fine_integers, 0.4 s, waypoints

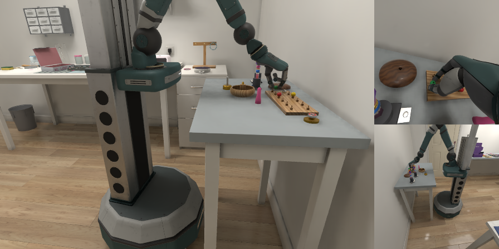R 569 57 834, 11 27 -96, 95 -30 2, 3, tips 16 33 124, 16 59 126, 6 44 68. Base. Camera 477 -845 1033, -27 88 -39, 96 28 -3
56900,5666,83393,-23856,-17482,-3745,326,1559,3339,12421,1608,5943,12567,646,4387,6845,0,0,0

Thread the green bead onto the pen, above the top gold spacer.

55884,6558,90991,-23660,-17733,-3720,54,1626,3820,12287,1670,5491,12432,639,4372,6871,12,1,0
